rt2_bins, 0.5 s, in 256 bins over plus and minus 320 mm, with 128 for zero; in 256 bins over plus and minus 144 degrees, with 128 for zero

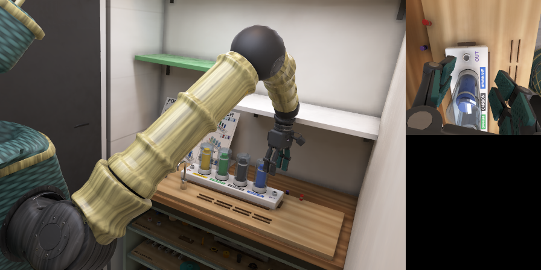R 820 -455 994, 0 0 -100, -91 41 0, 63. Base. Camera -315 -625 1479, 87 36 -33, 41 -91 9

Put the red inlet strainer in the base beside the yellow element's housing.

0 112 101 130 128 128 130 193 128 128 128
